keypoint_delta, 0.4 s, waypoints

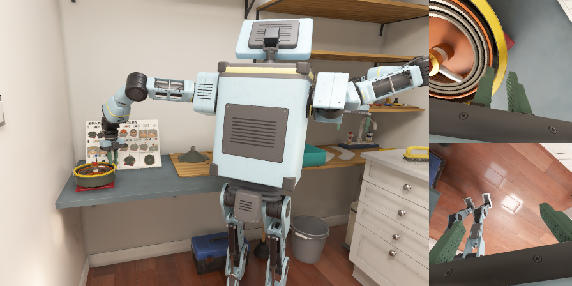R 675 242 1273, 0 100 0, 90 0 -43, 110. L -521 463 1332, 0 100 0, 67 0 74, 20. Base. Camera 1359, 1 25 97, 100 -3 0

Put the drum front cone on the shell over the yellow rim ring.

R500500500 L528443525518499520484499481 B500500500
